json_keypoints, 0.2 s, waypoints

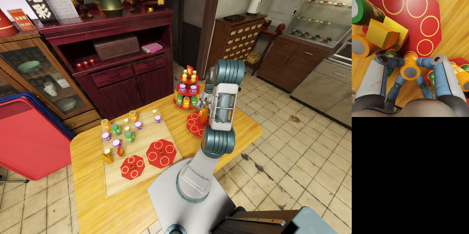R 446 -394 867, 0 0 -100, 99 -15 0, 46, tips 0 -32 157, 33 0 157, 0 33 157, -33 0 157. Base. Camera 6 124 1545, 54 -32 -78, -51 -86 0
{"arm": {"points": [445.8, -394.5, 987.4, 413.1, -389.5, 867.3, 478.8, -399.5, 867.4], "thumb": [0.0, -32.4, 157.1], "index": [32.5, 0.0, 157.2], "middle": [0.0, 33.1, 157.3], "ring": [-33.0, 0.0, 157.3]}, "base": [0.0, 0.0, 0.000]}

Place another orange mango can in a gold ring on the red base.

{"arm": {"points": [445.5, -394.4, 987.3, 411.7, -389.2, 867.3, 479.7, -399.6, 867.4], "thumb": [0.0, -34.5, 157.1], "index": [34.7, 0.0, 157.3], "middle": [0.0, 35.3, 157.4], "ring": [-35.2, 0.0, 157.3]}, "base": [0.3, 0.0, 0.000]}
